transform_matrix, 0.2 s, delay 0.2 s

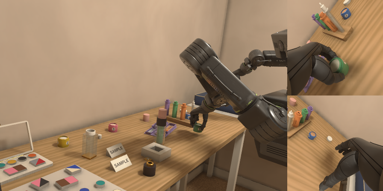R 415 -299 199, 0 0 -100, 100 0 0, 81, tips 13 -10 103, 18 89 104, 3 90 105, -11 90 102, -24 88 86. L 417 -2 43, 0 0 -100, -97 26 0, 34, tips 13 -18 104, 20 -65 105, 5 -64 105, -9 -35 47, -18 -35 43. Base. Camera -162 1094 432, 63 -75 -21, -75 -66 10
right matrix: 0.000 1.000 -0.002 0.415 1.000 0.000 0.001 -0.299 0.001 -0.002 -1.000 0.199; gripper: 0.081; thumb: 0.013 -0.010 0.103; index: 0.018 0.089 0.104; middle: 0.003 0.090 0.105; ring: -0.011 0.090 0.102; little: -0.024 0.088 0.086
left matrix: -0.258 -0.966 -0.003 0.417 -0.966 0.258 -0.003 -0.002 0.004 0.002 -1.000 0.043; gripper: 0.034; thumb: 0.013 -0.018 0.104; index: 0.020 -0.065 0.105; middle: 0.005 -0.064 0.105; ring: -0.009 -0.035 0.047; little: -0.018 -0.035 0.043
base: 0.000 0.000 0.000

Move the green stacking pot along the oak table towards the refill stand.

right matrix: 0.000 1.000 -0.001 0.415 1.000 0.000 0.000 -0.299 0.000 -0.001 -1.000 0.199
left matrix: -0.258 -0.966 0.001 0.417 -0.966 0.258 -0.007 -0.002 0.007 -0.003 -1.000 0.028; gripper: 0.019; thumb: 0.016 -0.050 0.092; index: 0.018 -0.047 0.101; middle: 0.005 -0.048 0.100
